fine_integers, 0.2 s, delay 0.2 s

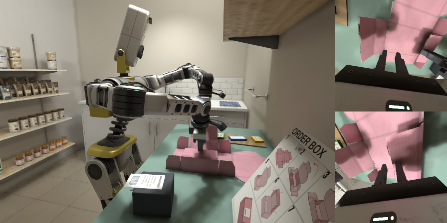R 437 -72 97, -3 44 -90, 5 -90 -44, 23. L 429 92 164, 1 -15 -99, 6 -99 15, 24. Base. Camera 539 -848 405, -30 93 -20, 95 31 0
43703,-7224,9697,-26869,-740,243,2339,42852,9247,16387,29905,837,29,2385,0,0,0

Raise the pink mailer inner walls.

44029,-11841,15810,-29457,-816,134,2353,42876,9436,16489,29992,838,50,2385,-5,-3,2
